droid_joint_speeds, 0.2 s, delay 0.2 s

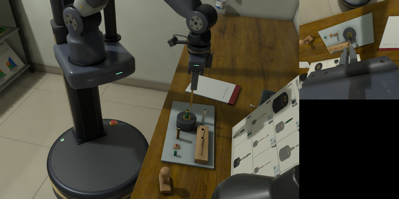R joints -28 40 81 0 59 -23, 490 226 197, 1 0 -100, -78 63 -1, 6. Torso joints 513. Base. Camera 1078 -259 716, -69 38 -61, 47 88 1

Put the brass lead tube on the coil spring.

[0.00, 0.00, 0.01, 0.00, -0.01, 0.00, 1.00, 0.000, 0.000, 0.000, 0.00]
